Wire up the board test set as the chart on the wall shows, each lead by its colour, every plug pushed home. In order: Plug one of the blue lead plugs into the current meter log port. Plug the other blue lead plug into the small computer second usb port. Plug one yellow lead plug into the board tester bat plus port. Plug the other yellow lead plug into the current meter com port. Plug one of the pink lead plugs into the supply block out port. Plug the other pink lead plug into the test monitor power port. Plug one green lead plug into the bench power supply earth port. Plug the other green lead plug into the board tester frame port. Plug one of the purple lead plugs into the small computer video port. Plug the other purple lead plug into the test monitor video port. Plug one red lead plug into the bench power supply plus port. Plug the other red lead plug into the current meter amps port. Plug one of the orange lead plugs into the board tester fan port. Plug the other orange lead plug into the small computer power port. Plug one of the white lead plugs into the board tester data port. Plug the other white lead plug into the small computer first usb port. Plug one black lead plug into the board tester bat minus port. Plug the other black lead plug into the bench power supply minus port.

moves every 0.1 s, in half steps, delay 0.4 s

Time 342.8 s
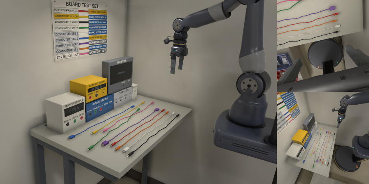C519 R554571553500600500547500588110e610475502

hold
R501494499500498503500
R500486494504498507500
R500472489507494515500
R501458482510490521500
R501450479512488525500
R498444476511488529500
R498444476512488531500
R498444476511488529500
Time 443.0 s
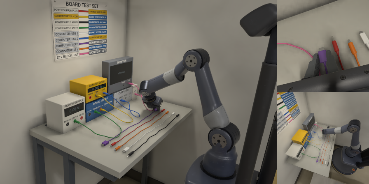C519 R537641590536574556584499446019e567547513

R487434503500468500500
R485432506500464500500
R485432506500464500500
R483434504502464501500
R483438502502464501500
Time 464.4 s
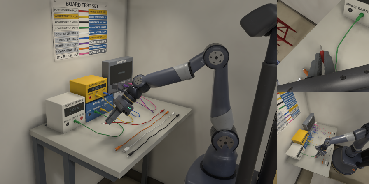C519 R470620492437574476464499593009e580538488

R468498541502538501500
R470500540500536503500
R469500537499538502500
R475504534500538500500
R477508530500538500500
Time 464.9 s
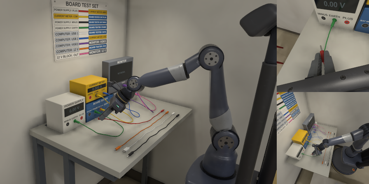C519 R460620504433574502501499600009e573540489

R480522527500538500500
R482532524500536500500
R483532520500528503500
R482528516500520503500
R477522518500512500500
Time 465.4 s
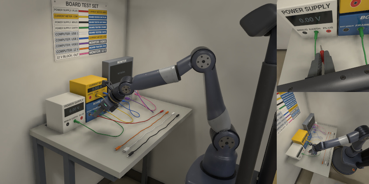C519 R453622514437574525536499593009e564544488

R473518519
R473514519
R476510516
R487502510
R497500503
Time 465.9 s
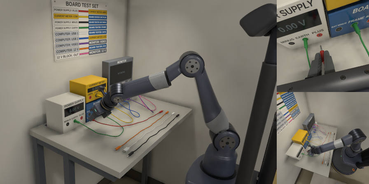C519 R447630519443574537554499584009e554549488

hold
hold
hold
hold
hold
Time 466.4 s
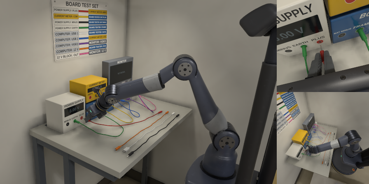C519 R442632522443574537553499585009e551551490

R504496501
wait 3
R493498505500500503500
R487498510
R484500513500502503500
R484500513
R484498513502500501500
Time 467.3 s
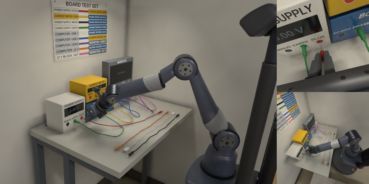C519 R442632522443573537553499585009e551551490

R483496512503500503500
R481496513502500504500
R483496512
R487496510
hold
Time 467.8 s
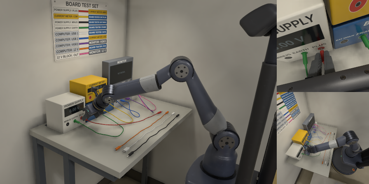C519 R438632525442573538554499584009e548554491

R497496503
R504496498500498503500
R505496497
R506496499500500500500
hold
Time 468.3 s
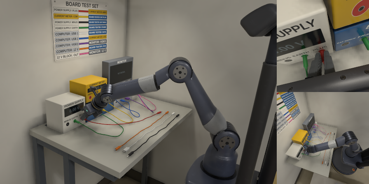C519 R437632525442573538554499584009e546555491

hold
R504496498500500500510
R504496498500500500509
hold
hold
R511494496
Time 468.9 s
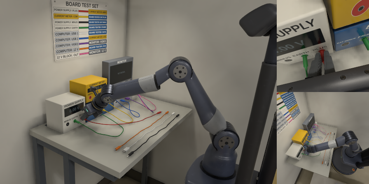C519 R437632525442573537554500584009e547554491

R522486490
R538468480500502500500
R560450469500506500500
R572436466500516500500
R574428471500528500500
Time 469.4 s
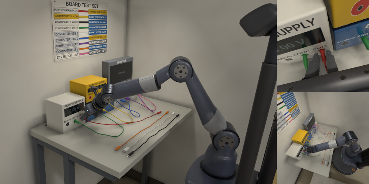C519 R438631524442573537554499584018e549553491

R573426478498536499500
R574430486498538499500
R575440500500538500500
R575450516500538500500
R575464531498538499500
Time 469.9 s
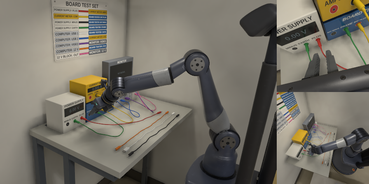C519 R453618517447572544563500578018e562544486

R577478548500538497500
R577488561500538497500
R577494570500538500500
R579498574500538500500
R579500574500536500500
